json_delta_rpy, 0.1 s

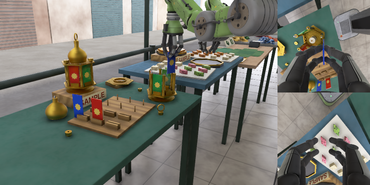R 392 -461 202, 0 0 -100, 61 79 0, 28, tips 19 -22 146, 18 22 146, -18 22 146, -18 -22 146. L 432 -65 234, 0 0 -100, -92 39 0, 0, tips 19 6 146, 18 -8 146, -18 -6 146, -18 7 146. Base. Camera -38 878 422, 54 -77 -34, -82 -57 0

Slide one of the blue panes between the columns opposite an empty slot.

{"left": {"position": {"x": 0.3, "y": -0.2, "z": -3.3}, "rotation": {"roll": 0.0, "pitch": 0.0, "yaw": -0.8}}}
